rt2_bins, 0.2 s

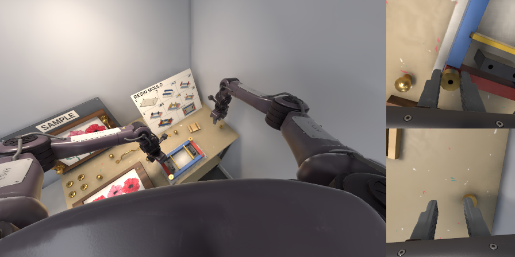R 582 -226 91, 0 0 -100, 59 -81 0, 34. L 377 151 66, 0 0 -100, -70 -71 0, 24. Base. Camera 124 -9 790, 51 -7 -86, -13 -99 0

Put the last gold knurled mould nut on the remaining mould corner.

0 128 123 128 128 129 156 177 128 128 128 128 128 128 255 128 128 128
